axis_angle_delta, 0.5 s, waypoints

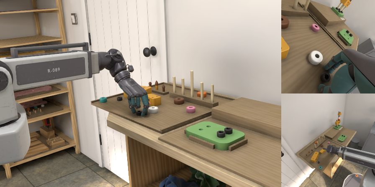R 566 119 24, 0 0 -100, 42 -91 0, 38, tips 15 21 122, 24 74 123, 7 74 123, -9 31 79, -18 32 70. Base. Camera 102 -1016 447, 37 89 -27, 91 -40 -6

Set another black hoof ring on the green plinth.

gripper: 1.4; thumb: 0.0 1.4 0.0; index: 0.0 -1.0 0.0; middle: 0.0 -1.0 0.0; ring: 0.0 0.0 -0.1; little: 0.1 0.0 0.0
base: 0.0 0.0 0.0
